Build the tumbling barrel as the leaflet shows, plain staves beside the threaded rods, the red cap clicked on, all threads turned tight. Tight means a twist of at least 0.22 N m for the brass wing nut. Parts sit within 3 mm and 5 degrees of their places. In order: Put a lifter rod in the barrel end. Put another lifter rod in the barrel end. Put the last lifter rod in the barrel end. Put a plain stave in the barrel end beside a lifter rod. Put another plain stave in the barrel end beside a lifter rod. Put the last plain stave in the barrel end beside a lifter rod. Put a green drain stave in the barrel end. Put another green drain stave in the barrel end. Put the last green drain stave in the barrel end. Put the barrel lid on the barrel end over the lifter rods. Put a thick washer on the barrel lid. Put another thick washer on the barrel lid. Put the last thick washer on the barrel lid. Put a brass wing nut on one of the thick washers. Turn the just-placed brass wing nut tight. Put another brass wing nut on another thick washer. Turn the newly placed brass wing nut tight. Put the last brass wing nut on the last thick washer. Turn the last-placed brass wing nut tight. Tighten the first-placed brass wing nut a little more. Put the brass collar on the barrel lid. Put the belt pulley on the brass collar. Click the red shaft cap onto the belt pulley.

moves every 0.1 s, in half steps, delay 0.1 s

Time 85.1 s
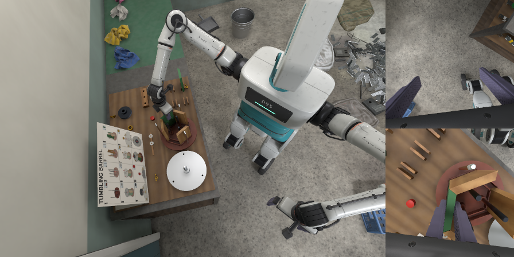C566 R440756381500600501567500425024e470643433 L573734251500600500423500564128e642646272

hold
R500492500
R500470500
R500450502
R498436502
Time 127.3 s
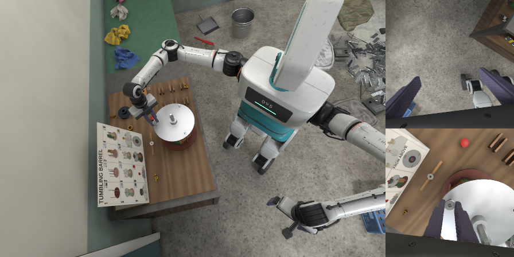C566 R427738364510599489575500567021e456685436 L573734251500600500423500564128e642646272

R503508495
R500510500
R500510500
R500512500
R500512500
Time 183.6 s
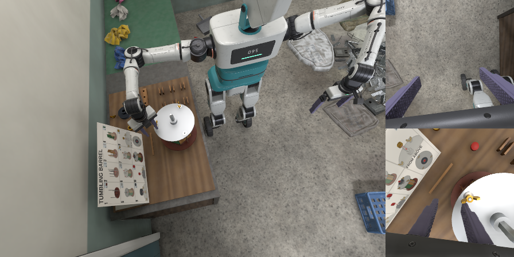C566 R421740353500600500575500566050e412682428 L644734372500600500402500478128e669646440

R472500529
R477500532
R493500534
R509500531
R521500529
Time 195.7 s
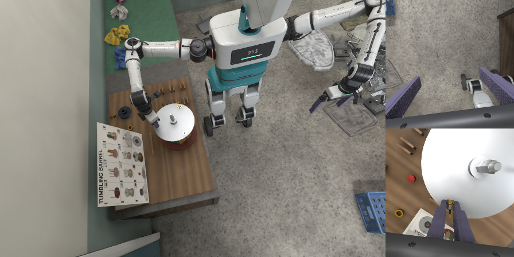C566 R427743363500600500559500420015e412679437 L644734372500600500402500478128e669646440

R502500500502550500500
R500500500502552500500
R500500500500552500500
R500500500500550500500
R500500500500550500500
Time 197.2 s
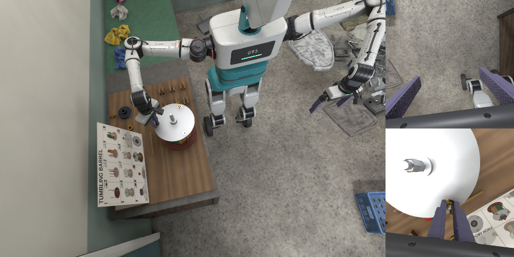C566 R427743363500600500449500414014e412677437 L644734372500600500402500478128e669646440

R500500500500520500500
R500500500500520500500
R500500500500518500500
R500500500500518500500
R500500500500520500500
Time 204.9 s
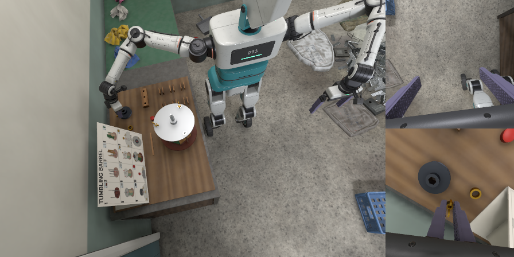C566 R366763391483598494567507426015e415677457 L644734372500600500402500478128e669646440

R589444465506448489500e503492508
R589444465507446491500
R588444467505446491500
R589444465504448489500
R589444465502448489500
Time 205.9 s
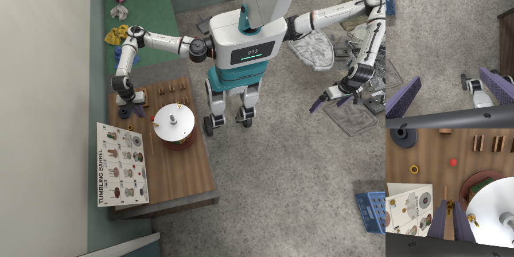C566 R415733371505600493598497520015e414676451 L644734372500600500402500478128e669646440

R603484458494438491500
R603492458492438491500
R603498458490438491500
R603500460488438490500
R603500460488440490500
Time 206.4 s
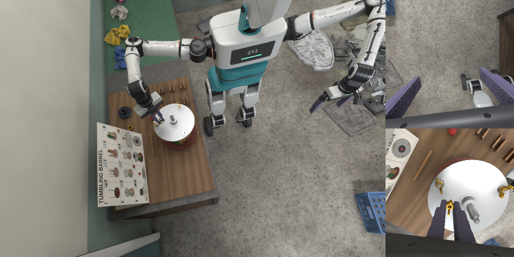C566 R443731360517598492569494572015e412680437 L644734372500600500402500478128e669646440

R603500458487440492500
R597504461487444492500
R565520475489462494500
R531534489495482497500
R510524496498494498500
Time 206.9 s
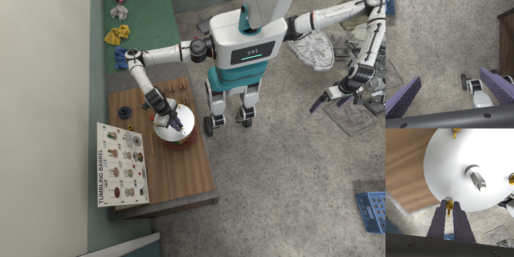C566 R463735352526596491534499594015e413683424 L644734372500600500402500478128e669646440

hold
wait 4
R498500500
hold
hold
hold
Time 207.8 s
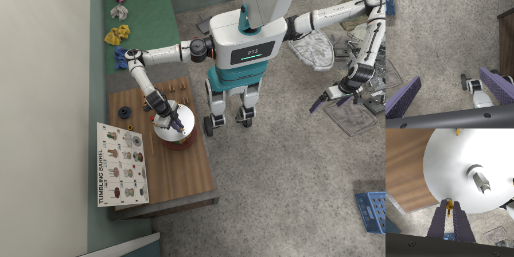C566 R463736352526596491533500594015e413683424 L644734372500600500402500478128e669646440

R502502500
R506502497
R510504496
R510504496
R510504496
R510504496
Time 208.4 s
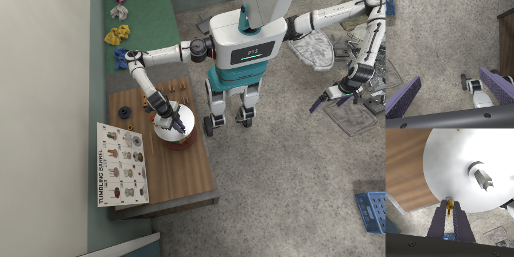C566 R465737351526596491533500594015e413684423 L644734372500600500402500478128e669646440

R510504496
R510504496
R506508497
R502510500
R500512500
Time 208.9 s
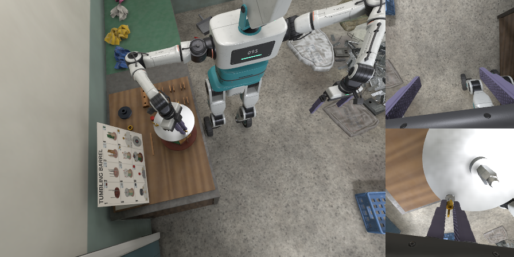C566 R467739350526596491533500594015e413684421 L644734372500600500402500478128e669646440

R498512500
R498512500
R498512500
R498510500
R498506500
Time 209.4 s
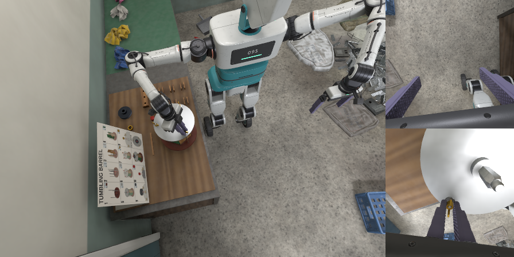C566 R467742350526596491533500594015e413684422 L644734372500600500402500478128e669646440

hold
hold
R500500500500500500500
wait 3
R498500500500500500535
hold
hold
R500500500
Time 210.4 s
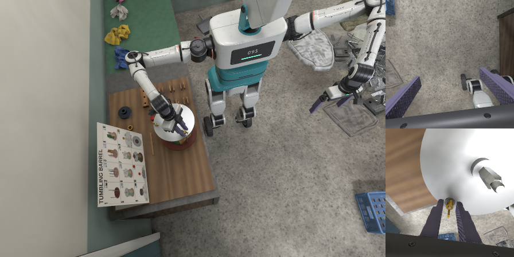C566 R467742350526596491533500594049e413684422 L644734372500600500402500478128e669646440

hold
hold
R500500500503500506500
R498498500507500519500
R498496500511500531500
R498494500512500535500
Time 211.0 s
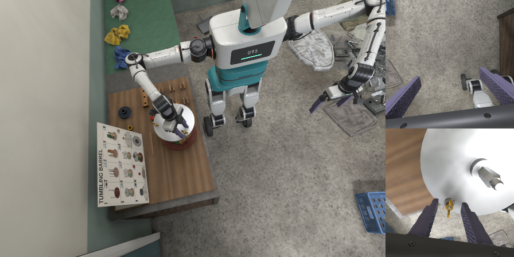C566 R467741350517598495533499594050e415687414 L644734372500600500402500478128e669646440

R502492498509500529500
R517494491505500515500
R526498484
R518500475
R507502468
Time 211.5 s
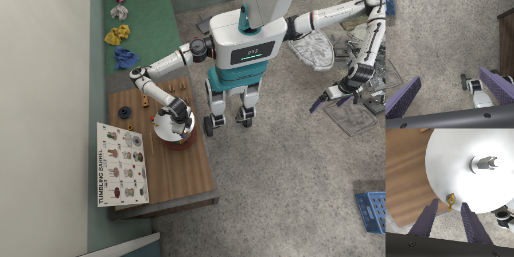C566 R470740349500600500533500594050e420691402 L644734372500600500402500478128e669646440

R496502466
R486500466
R481500469
R471500474
R466500490
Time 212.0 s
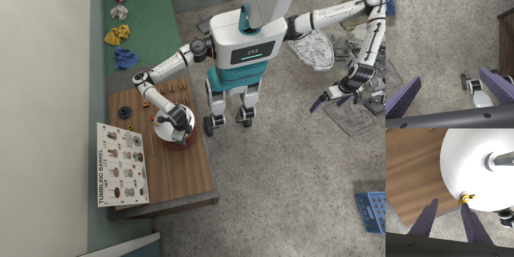C566 R468740339501600501533499594050e423692396 L644734372500600500402500478128e669646440

R460500505
R460500513
R465502520500500502500
R480502528
R495500533
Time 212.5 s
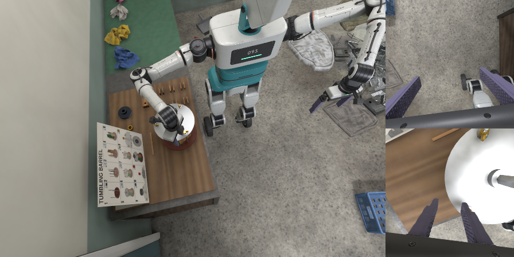C566 R459740341500600500534500594050e419691402 L644734372500600500402500478128e669646440

R508500535
R517500530
R529500515
R537500502
R539500491
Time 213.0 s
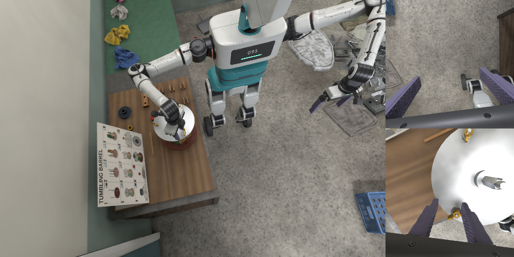C566 R463740348500600500534500594049e418690405 L644734372500600500402500478128e669646440

R538500484
R528500475
R515500469
R500500464
R484500466
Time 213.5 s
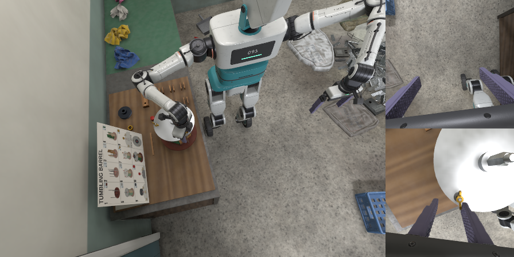C566 R470741343500600501533499594051e423693396 L644734372500600500402500478128e669646440

R472500476
R464500492
R460500505
R460500513
R465502522
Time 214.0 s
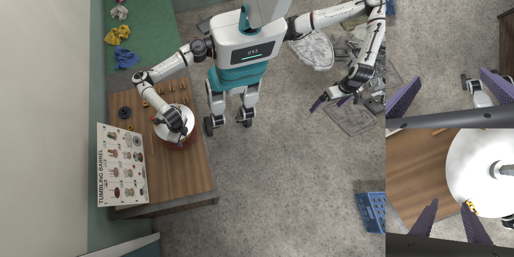C566 R462740339500600501534499594050e420692400 L644734372500600500402500478128e669646440

R480500526
R495500533
R510500533
R523500527
R533500515
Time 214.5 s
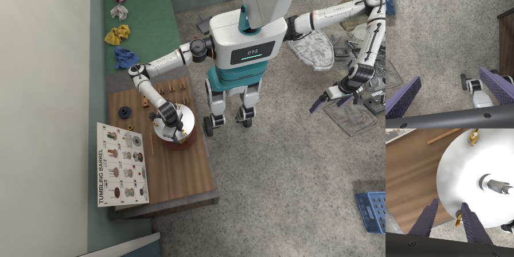C566 R460741347500600500534500594049e417690407 L644734372500600500402500478128e669646440

R536500500
R537500490
R537500482
R530500475
R511500468e514500473
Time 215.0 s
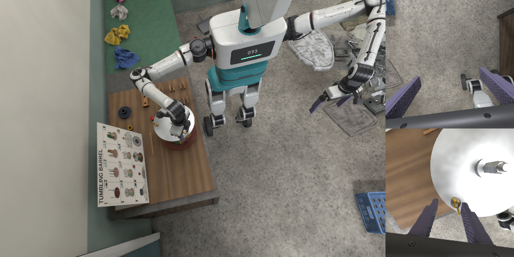C566 R469741345500600501533499594050e421693399 L644734372500600500402500478128e669646440

R494502464e510500484
R481500469e503498493
R470502477e497496505
R464500494
R461500509
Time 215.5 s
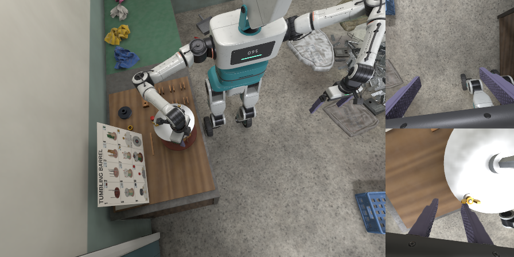C566 R466741338501600501534499594050e422692397 L644734372500600500402500478128e669646440

R460500515
R467500520
R485500529
R500500535
R512500535
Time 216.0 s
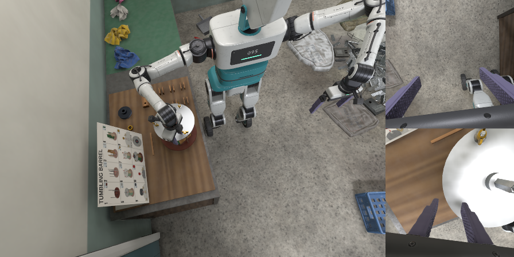C566 R458741343500600500534500594049e418690404 L644734372500600500402500478128e669646440

R521502527
R530500511
R538500498
R541500489
R535500482
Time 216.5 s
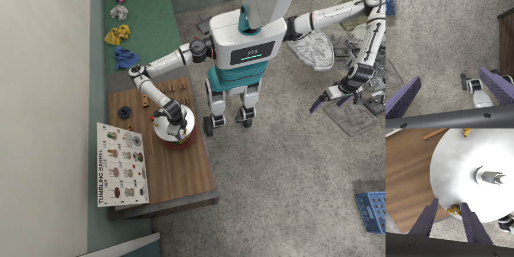C566 R465741347500600500534500594050e419691402 L644734372500600500402500478128e669646440

R524498472
R509500468
R494500463
R480500467
R468500479
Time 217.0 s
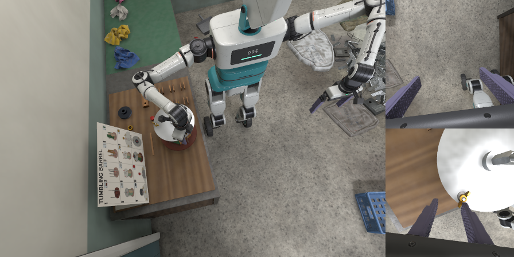C566 R469741340500600501534499594050e423693396 L644734373500600500402500478128e669646440

R463502498
R461500509
R462500516
R469502523
R483502529
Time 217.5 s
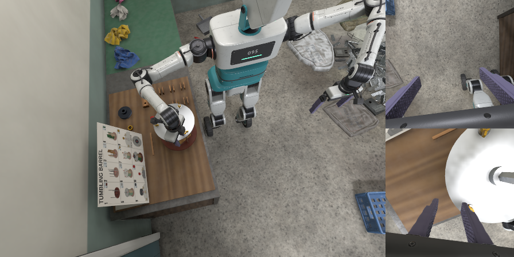C566 R459741341501600500534500594050e419691403 L644734372500600500402500478128e669646440

R500500535
R507496531
R505484519
R512476512
R537482516
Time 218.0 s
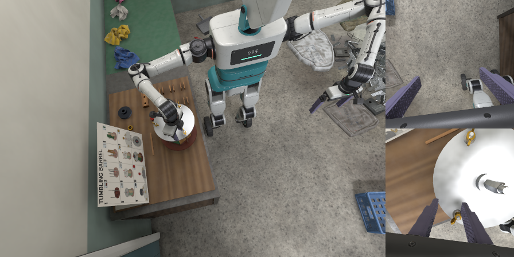C566 R459740347500600500534500594050e417689407 L644734372500600500402500478128e669646440

R550492520
R531498513
hold
hold
hold
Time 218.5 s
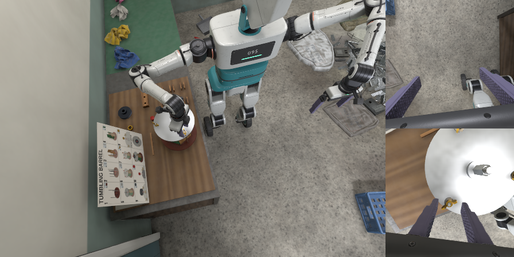C566 R466737351500600500534500594050e418690404 L644734372500600500402500478128e669646440

R502500498500458500500
R504500497500418500500
R504500497500404500500
R502500498500404500500
R500500500500404500500
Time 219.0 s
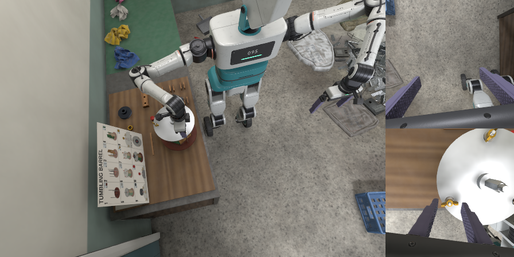C566 R467737350500600500476500597050e419690404 L644734372500600500402500478128e669646440

R500500500500402500500
R500500500500402500500e498496502
R500500500500404500500
R500500500500404500500
R500502500500402500500
